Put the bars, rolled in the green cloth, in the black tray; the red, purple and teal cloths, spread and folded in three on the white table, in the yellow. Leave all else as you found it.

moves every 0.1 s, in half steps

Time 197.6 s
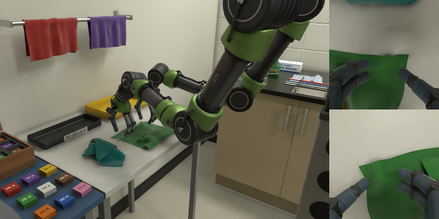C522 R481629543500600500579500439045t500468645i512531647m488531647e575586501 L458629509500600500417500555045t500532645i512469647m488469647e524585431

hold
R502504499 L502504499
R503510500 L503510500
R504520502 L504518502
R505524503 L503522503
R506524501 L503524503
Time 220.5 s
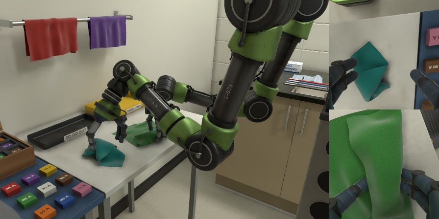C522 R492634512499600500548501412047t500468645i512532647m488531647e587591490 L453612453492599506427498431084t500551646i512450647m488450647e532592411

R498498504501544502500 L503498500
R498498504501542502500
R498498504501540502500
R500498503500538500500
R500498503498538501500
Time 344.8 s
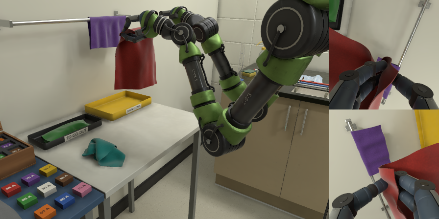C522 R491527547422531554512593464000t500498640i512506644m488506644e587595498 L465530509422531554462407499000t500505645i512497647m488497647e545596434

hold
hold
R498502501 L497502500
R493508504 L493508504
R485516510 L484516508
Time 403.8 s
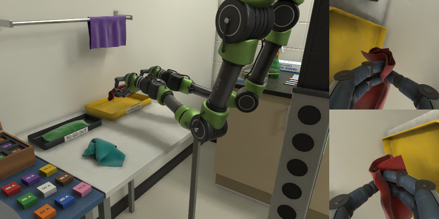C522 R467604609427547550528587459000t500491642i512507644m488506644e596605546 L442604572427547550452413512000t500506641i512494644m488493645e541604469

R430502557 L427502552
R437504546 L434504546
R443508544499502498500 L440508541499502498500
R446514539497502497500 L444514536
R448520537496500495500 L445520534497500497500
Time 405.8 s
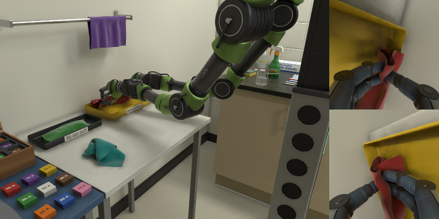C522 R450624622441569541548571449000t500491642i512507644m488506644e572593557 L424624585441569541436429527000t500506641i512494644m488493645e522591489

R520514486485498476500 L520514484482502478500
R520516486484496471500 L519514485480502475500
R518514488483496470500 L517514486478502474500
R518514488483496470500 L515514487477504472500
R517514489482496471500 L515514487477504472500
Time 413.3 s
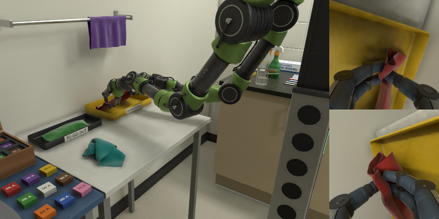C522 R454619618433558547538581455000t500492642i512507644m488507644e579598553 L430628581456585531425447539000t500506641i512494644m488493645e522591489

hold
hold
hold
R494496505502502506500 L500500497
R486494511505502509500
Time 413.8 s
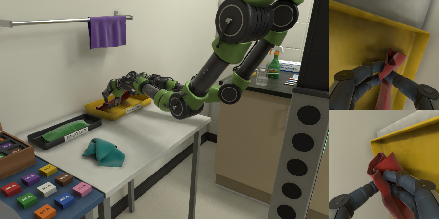C522 R453619618432556547536582455000t500492642i512507644m488507644e579598553 L430628581456585531425447539000t500506641i512494644m488493645e522591489

R479492515506502513500 L499500498
R479494515506500513500 L497500497
R486500509
R498510504501500504500
R507518499499500498500 L502502496
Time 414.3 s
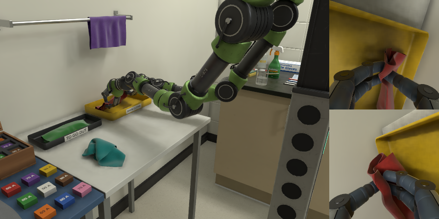C522 R449620621429551549531585457000t500492642i512507644m488507644e575596555 L429628582456585531425447539000t500506641i512494644m488493645e521591490

R513522497496500495500 L502504496
R516520495495500491500 L503504495499500498500
R519514492494500489500 L505504493
R522510489494500487500 L506502492496500495500
R524506488492500484500 L509504492495500494500
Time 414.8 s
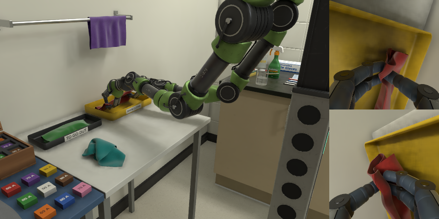C522 R453624619433558547538580454000t500492642i512507644m488507644e577597554 L430628581458586530424449540000t500506641i512494644m488493645e521591490

R524506485492498481500 L511502491494500492500
R523504487491496479500 L511504491494500492500
R520506489489496478500 L511502491494500492500
R516508492487496475500 L508504491492500491500
R514510491484498471500 L508504491491502489500
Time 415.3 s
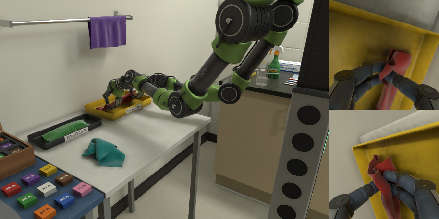C522 R457626617443572540551569449000t500492642i512507644m488507644e579598554 L432629580463590525421456543000t500506641i512494644m488493645e521590490

R514512491482498468500 L508506491490502488500
R512512493480496470500 L508504491490502488500
R511512494479496468500 L506504492489502486500
R509512495478496467500 L506506492489500486500
R506510495478496464500 L505506493490500485500
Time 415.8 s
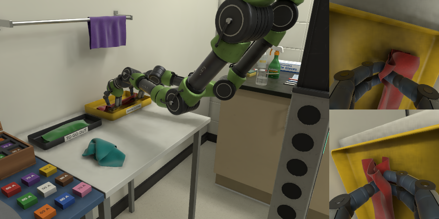C522 R459630616461588527566547441000t500492642i512507644m488507644e573594557 L434631579473594519418467547000t500506641i512494644m488493645e519588492

R505512496477496465500 L503506495490500485500
R505512496477498465500 L503506495489500483500
R505510496480498470500 L505506496490500488500
R506506498485498476500 L505502496492500491500
L505502496
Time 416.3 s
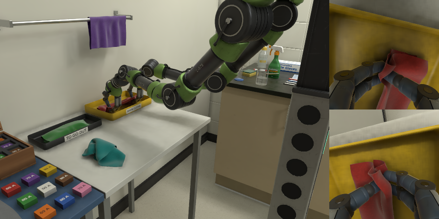C522 R460632615481597513575523437000t500492642i512508644m488507644e564587562 L434633578482598512415478548000t500506641i512494644m488493645e515584496

R504500499495500494500 L503498495497500497500
hold
L502498496
hold
hold
R504496499503500503500 L502498499501500502500
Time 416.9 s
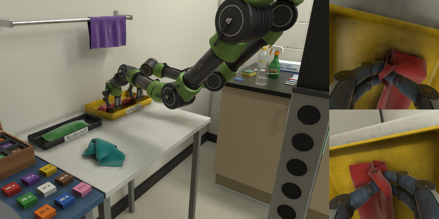C522 R460632615483598512575521437000t500492642i512508644m488507644e562586563 L434632578483598512415479549000t500506641i512494644m488493645e515583496

R502490499508500509500 L502498499504500505500
R502484499512500518500 L500496497506500508500
R498476501517502524500 L500494497507500512500
R498472501520502530500 L499490498510500515500
R497468503523504535500 L502490499511500517500
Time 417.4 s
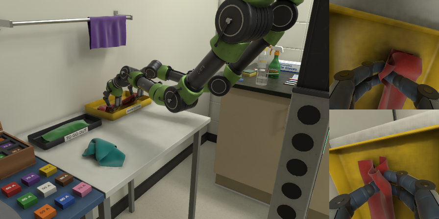C522 R459628615468592522570539439000t500492642i512508644m488507644e568591559 L434631578476596517417471547000t500506641i512494644m488493645e517586494

R495468504523504538500 L499488498511500517500
R493468504523504538500 L499490498511500517500
R491468505523502535500 L497490500511500517500
R488470505522502533500 L497492500510500515500
R485470507521502535500 L494490502511498514500
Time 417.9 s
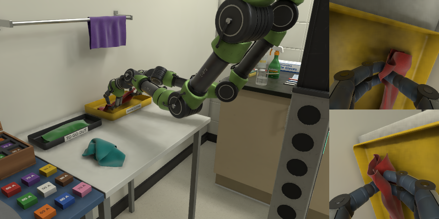C522 R456622617447576538554565446000t500492642i512507644m488507644e576596555 L433629579465590525421457544000t500506641i512494644m488493645e521590490

R481470508519504533500 L491490502511498514500
R478472511518504532500i500482491 L491490502511498514500
R475474510517504530500 L491492502509498514500
R473480512514502527500 L491492502509498514500
R472484513512502524500 L491494502507498512500
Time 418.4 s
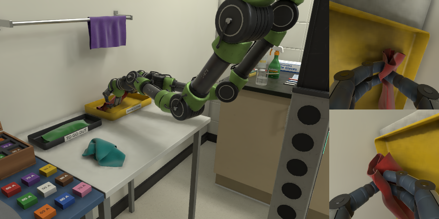C522 R450617620433557547537581454000t500492642i512507644m488507644e576596554 L431627581456584531425446540000t500506641i512494644m488493645e522592489

R470488514508500519500 L494494502508498509500
R467492514507500515500 L494496502506500508500
R467498514505500512500 L496498501506500508500
R469500515505502509500 L494498499505500509500
R475500513504502507500 L497498500
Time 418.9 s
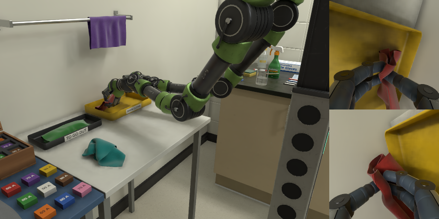C522 R443616623428549550529586458000t500492642i512507644m488507644e569592557 L429626582451580535429440537000t500506641i512494644m488493645e523592488

R479502509 L499498498502500506500
R489506506 L500500497
R497512503498500501500
R503518500497500500500
R504522499497500497500 L502502496
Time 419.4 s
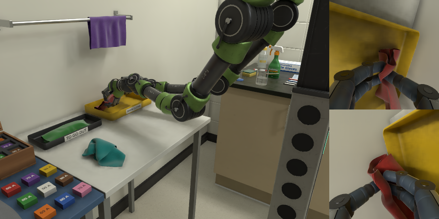C522 R441619624428548550528586457000t500492642i512507644m488507644e565589558 L429626582449579535430438536000t500506641i512494644m488493645e523592488

R504520499496500495500
R507516496496500493500 L503502497500500497500
R513510494496500493500 L503500497499500496500
R522506492496500493500 L505500496496500495500
R528506490495500491500 L506500495495500494500
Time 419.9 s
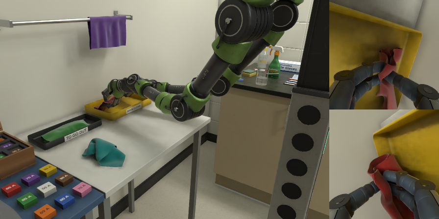C522 R443623623431553548532583455000t500492642i512507644m488507644e567590558 L429627582451580534429441537000t500506641i512494644m488493645e523592488

R532504489494500489500 L509502495495500494500
R531504487493500488500 L509502495495500494500
R530504489494498487500 L508502494494500492500
R528506487492498484500 L506502495495500491500
R528506487490498482500 L506502495495500491500
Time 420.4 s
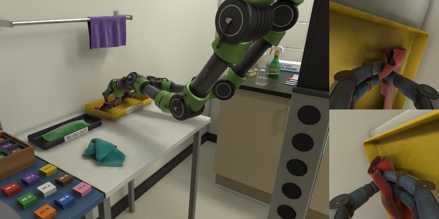C522 R449625621436563545541577451000t500492642i512507644m488507644e572594556 L430628581456584531425446539000t500506641i512494644m488493645e522592489

R527506488489498480500 L508504494495500491500
R524506488491496479500 L508504494492500491500
R524506488489496478500 L508504494492500491500
R522508489488496476500 L506504495491500489500
R520508489485496476500 L505506493491500489500
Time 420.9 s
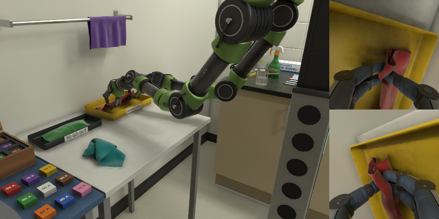C522 R454627618446576538554565446000t500492642i512507644m488507644e575595556 L432629580462589526422454542000t500506641i512494644m488493645e521591490

R518508490484496474500 L505504493493502488500
R516510492484496474500 L506504492491502489500
R515510493484496471500 L506504495490502488500
R512508493484498471500 L505504493490502488500
R512508493483498470500 L503506495490500485500
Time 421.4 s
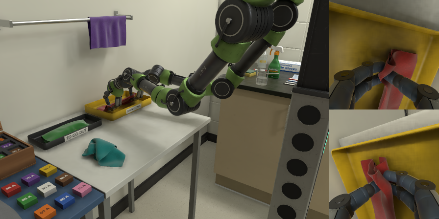C522 R458630616462589527566546441000t500493641i512507644m488507644e571593558 L433631579471594520419465546000t500506641i512494644m488493645e519588492

R511510494480498470500t500521488 L503508495489500483500
R509512495479496468500m500482491 L502506496488500482500
R507510496480498470500 L503506495487500485500
R506508498483498476500 L502502496490500488500
R506502498490500485500
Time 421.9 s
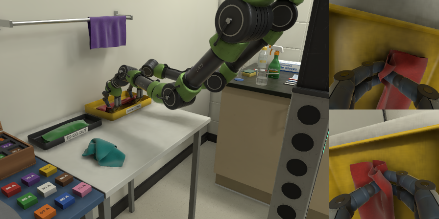C522 R459633615481597513575523437000t500493641i512508645m488508645e563587562 L434633578482598512415478548000t500506641i512494644m488493645e515584496

hold
L503498497
hold
hold
R503500500499500498500t500519489i500482491m500483491 L500500497499500498500t500482490i500516492m500517491
R504502499497500497500t500517491i500484493m500485493 L502500496497500497500t500484492i500513494m500515493
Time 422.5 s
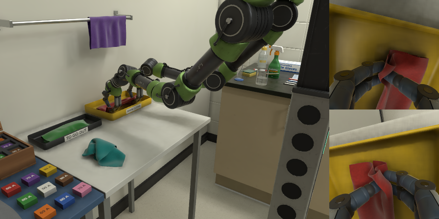C522 R460633615483598512575521437000t500493641i512508645m488508645e562586563 L434633578483598512415479549000t500506641i512494644m488493645e514583496

R506502498495500494500t500512495i500489495m500489495 L505500496496500493500t500490495i500509496m500510495
R507502496495500491500t500500501i500500499m500500499 L508502494495500491500t500502501i500498500m500499499
R508502494495500491500t500491504i500507502m500507502 L508502494494500489500t500510504i500491502m500492501
R508502494495500491500t500489504i500509502m500510502 L508500494494500492500t500512504i500489502m500491501
R508500494494500492500t500486504i500511502m500511502 L506498495494500492500t500513504i500488502m500490501
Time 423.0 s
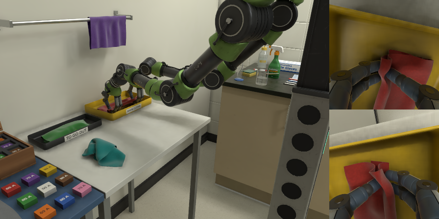C522 R461633614489599508576514437008t500487645i512511645m488513646e560584564 L435633577489599508414486549009t500514644i512488645m488487646e513581498

R508500494494500492500t500490502i500511502m500506501 L509500495494500492500i500493501
R508500494494500492500t500494500i500513501m500507500 L507500496495500491500t500505501i500495501
R506502495494500492500t500498499i500512501m500506500 L507500496495500491500t500503500i500494501m500496501
R506502495494500492500t500498499i500513501 L507500496495500494500t500503499i500493500m500496500
R506500495495500494500t500497500i500513501m500504500 L509500495495500494500t500504499i500493500m500496500
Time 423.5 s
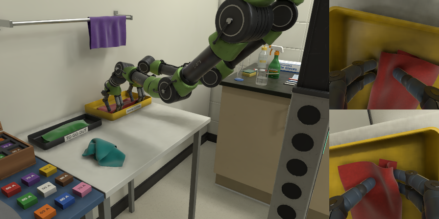C522 R462633613494600504577507436028t500477646i512523646m488523647e558582565 L437633577495600504414493550027t500523646i512479647m488479647e511579499

R508500494496500495500t500497500i500511501 L509500495496500495500t500505499i500492500m500496500
R509500492t500496500i500511501m500504500 L508498494t500506499i500492500m500495500
R510496490500500500500i500508501m500503500 L511494491t500506500i500493500
R511490488501500502500t500496500i500507501m500504500 L512488490501500502500t500506500i500493500m500495500
R512480490504500505500t500497500 L514478491504500505500i500499500m500497500
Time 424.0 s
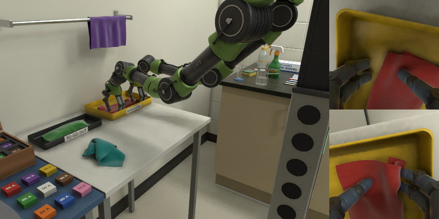C522 R463633612496600502577504436042t500472646i512535647m488527647e559582564 L438633575496600502413496550043t500531645i512469646m488473646e512580499

R511472491506500508500t500497500i500502500 L511470494506500508500t500501500i500501500
R508464494509500514500i500498500 L507462496510498512500t500499500i500503500m500499500
R505458496512502518500i500497500m500501500 L504458499512498518500t500499500i500501500
R500450500516504526500i500496500 L501452502517496524500t500496500i500503500m500503500
R496446501518506529500i500496500m500501500 L498448501520496528500t500499501i500500501m500499500
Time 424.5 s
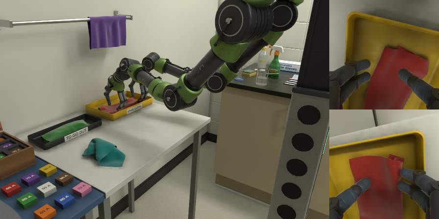C522 R464625611486598510575517436045t500469646i512534647m488529647e564588561 L439625575486598510414483548043t500531645i512470646m488471647e517586495

R496446501520506530500 L497446503521494529500i500500501
R494448499518506529500t500499500m500501500 L497448503520494528500t500502500i500499500m500497500
R494458499516504526500 L498458504519496523500t500501500
R497470500512502518500 L500470503514496517500
R500484500 L498482501
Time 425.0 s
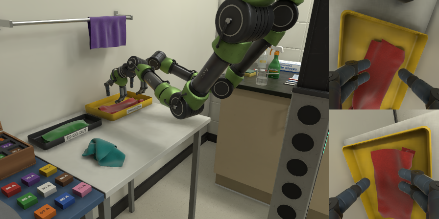C522 R463615612467592523567540437045t500469646i512531647m488530647e571593557 L438615576467592523418460541044t500531645i512470647m488470647e523591490

R500490500
R500496500 L500496500501500502500
hold
hold
hold
Rt500510502i500496502m500497502
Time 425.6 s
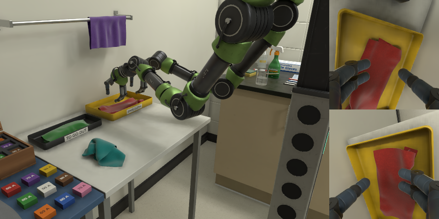C522 R462614612466591524566541438045t500469646i512531647m488530647e571593557 L438614577465591524418458540044t500531645i512470647m488470647e523591489

Rt500532502i500491506m500492505
Rt500552495i500485507m500483508
Rt500562482i500479505m500482507
Ri500486503m500484503
Rt500526485m500490500
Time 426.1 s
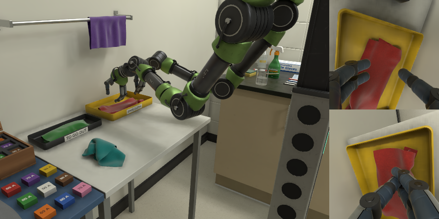C522 R462614612466591524566541438000t500520644i512522657m488522657e571593557 L438614577465591524418458540044t500531645i512470647m488470647e523591489

Rt500518488i500490499m500495499
Rt500514490i500484495m500488496
Rt500502496i500482484m500484484
Rt500487501i500484466m500484465
Rt500481502i500491457m500490459
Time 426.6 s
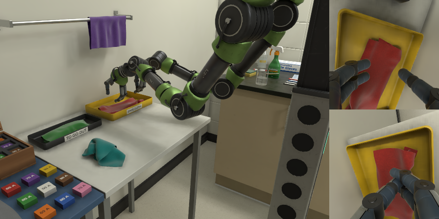C522 R462614612466591524566541438000t500522641i512516647m488516647e571593557 L438614577465591524418458540044t500531645i512470647m488470647e523591489

Rt500477503i500496466m500493464
Rt500479507i500501481
Rt500478511i500500486m500499488
Rt500482512i500500488m500501491
Rt500481513i500501489m500501492 Lt500497500i500502500m500503500
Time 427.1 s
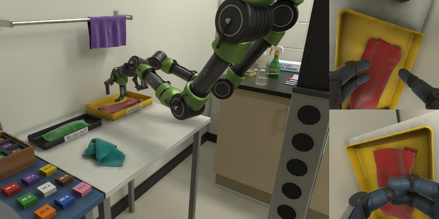C522 R462614612466591524566541438000t500525626i512514619m488514620e571593557 L438614577465591524418458540044t500531645i512470647m488470647e523591489

R503500500t500479515m500501493 L504502502499500498500t500495499i500504499m500504499
R506504501499500498500 L507504505499500496500t500497500i500503500m500503500
R509508505496500495500t500478517i500500491 L513508513498502491500t500496499i500503499m500503499
R512512505493500495500t500477517m500501494 L516512520497504487500t500488497i500509498m500509498
R515516509492498494500i500501491 L522518526495504481500t500496500i500504500m500504500
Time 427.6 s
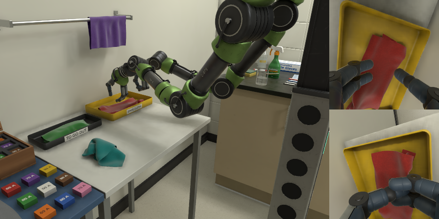C522 R464616613468592522567538437000t500525625i512514618m488515618e571593558 L440616579471593523417464541028t500522644i512477645m488477645e522590491

R518520509491498489500 L525522531494504479500t500497501i500503501m500503501
R519520510490498488500t500473520m500501494 L528522534494504477500t500499502i500502502m500502502
R519520510490498488500t500475518m500501494 L529524536494504477500i500503501m500503501
R519522510490498490500t500476518m500502494 L529524536495504475500t500496500i500505500m500505500
R519522510491498489500t500471520 L529524536494506477500t500495500i500506500m500506500
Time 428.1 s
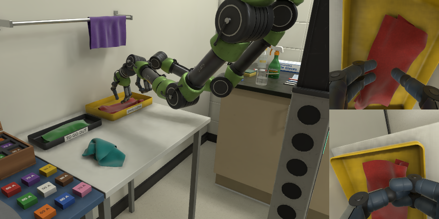C522 R468621615475596514571528435000t500526624i512515617m488515618e571592560 L446622587488597519413481545021t500519645i512481647m488481647e519584498

R519518510491498489500t500472520i500501492 L525522531495504478500t500495500i500506500m500505500
R516516507492500491500t500474519 L522518526496504483500t500495500i500505500m500505500
R512512505495500494500t500475518 L516512520497502487500t500495500i500506500m500505500
R507508502496500495500t500476518 L513508513498502491500t500496500i500505500m500505500
Rt500471521i500501492 Lt500494498i500505498m500505498
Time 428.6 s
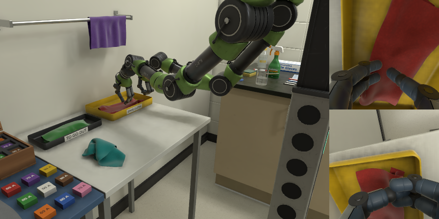C522 R470624617481598509573521434000t500526623i512515617m488515617e570591562 L450626592500599516413492548006t500512645i512489647m488488647e516578504

L503500500500500497500t500488495i500510496m500510496
Lt500498499i500502499m500502499
Rt500471522i500501492 Lt500497499i500504499m500503499
Lt500506503i500496502m500497502
R502496499
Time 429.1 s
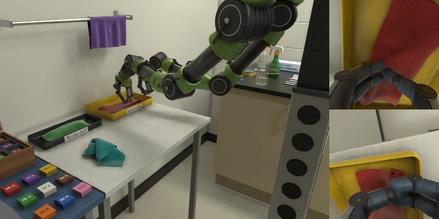C522 R470624617481598509573520434000t500526623i512515617m488515617e570591562 L450626592501599516412493548000t500508644i512493645m488492645e515578504

R498488501499500498500
R495478504497500497500
R489466509495500494500
R485460510495500494500
R485458510495500494500
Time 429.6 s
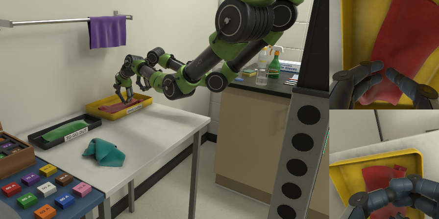C522 R468619619484599507573516434000t500526623i512515617m488515617e566588565 L450626592501599516412493548003t500511645i512490646m488491646e515578504

R488466507495500494500
hold
hold
R502496499i500501491
hold
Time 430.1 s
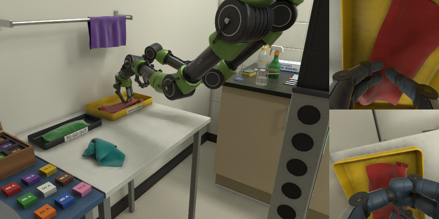C522 R467616619487599505574513434000t500526623i512515617m488515617e562584567 L450626592501599516412493548003t500511645i512490646m488491646e515578504

hold
Rt500473521i500502495m500502494
Rt500464525i500506505m500505503
Rt500437531i500523523m500521522
Rt500411527i500549530m500548530
Rt500403518i500564523m500562524
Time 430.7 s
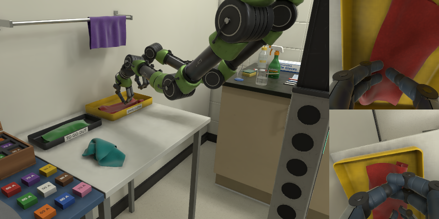C522 R467616619487599505574513434003t500502647i512525643m488520642e562584567 L450626592501599516412493548003t500511645i512490646m488491646e515578504

Rt500406510m500563514
Rt500452490i500532497
Rt500483493i500508497m500511496
Rt500494497i500501499m500505498
Rt500499500i500502499m500502500
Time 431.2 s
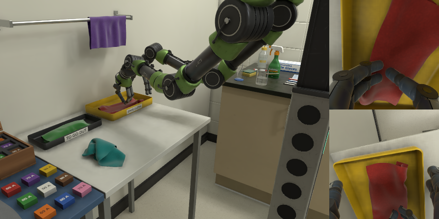C522 R467616619487599505574513434126t500423645i512576646m488576646e562584567 L450626592501599516412493548003t500511645i512490646m488491646e515578504

Rt500518507i500490504m500492504
Rt500551511i500474509m500469510
Rt500582503i500451510m500447510
Rt500596480i500444506m500448506
Rt500570476
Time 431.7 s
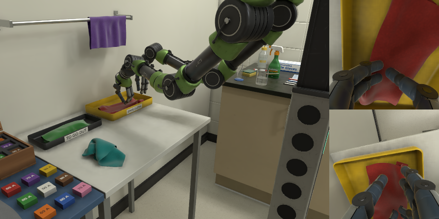C522 R467616619487599505574513434000t500512647i512528657m488527657e562584567 L450626592501599516412493548003t500511645i512490646m488491646e515578504

Rt500539480
Rt500516489i500496500m500490499
Rt500510492i500489497m500487496
Rt500499497i500483485m500478484
Rt500486502i500483466m500480465
